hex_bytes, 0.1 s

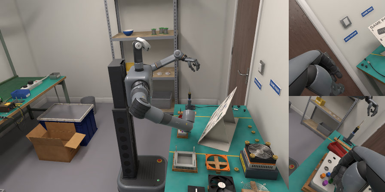R 212 841 1190, -3 99 15, 19 -14 97, 0, tips 24 44 81, 24 51 125, 6 44 75, -13 40 67. L 417 641 1802, 35 90 -26, -83 42 37, 13, tips 17 -32 124, 25 -62 125, 6 -62 125, -13 -40 67. Base. Camera 910, -3 44 90, 100 8 0

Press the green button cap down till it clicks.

7F27EA832800800800FFF8008008008017EF7FC800800800800800800800800800800800800DE4800800800800800800800800800800800800800800800
